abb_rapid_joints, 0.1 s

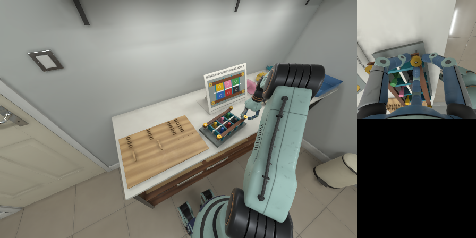R joints 53 42 77 9 55 155, 342 -480 885, 0 -1 -100, -84 54 0, 29, tips 0 -23 146, 18 11 146, -20 11 146. Torso joints 240. Base. Head -26 49. Camera 45 176 1485, 60 -29 -75, -43 -90 0
MoveAbsJ [53.0,42.3,77.2,8.9,54.8,154.6], vmax, fine, tool0;
g_MoveTo 29.0;
Set_thumb [0.0,-22.6,146.2];
Set_index [18.4,11.3,145.5];
Set_middle [-20.3,11.5,146.3];
Set_torso [239.9];
Set_base [0.0,0.0,0.0];
Set_head [-25.7,48.7];

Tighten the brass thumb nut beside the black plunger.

MoveAbsJ [52.9,42.2,77.5,8.9,54.4,127.1], vmax, fine, tool0;
g_MoveTo 34.3;
Set_thumb [0.0,-25.0,145.9];
Set_index [21.4,12.8,146.7];
Set_middle [-21.4,13.0,146.5];
Set_base [-0.1,-0.1,0.0];
Set_head [-25.9,48.7];
